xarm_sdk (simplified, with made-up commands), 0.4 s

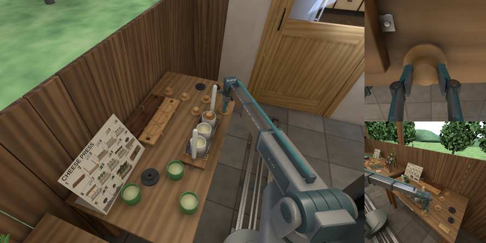R 430 -763 41, 0 0 -100, -1 -100 0, 38. Base. Camera 329 331 1030, 25 -64 -73, -93 -36 -1
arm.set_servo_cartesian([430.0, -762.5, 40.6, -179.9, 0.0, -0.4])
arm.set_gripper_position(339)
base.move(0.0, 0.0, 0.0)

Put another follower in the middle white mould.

arm.set_servo_cartesian([429.4, -760.5, 52.1, -179.9, 0.0, -0.4])
arm.set_gripper_position(255)
base.move(0.0, 0.2, 0.0)
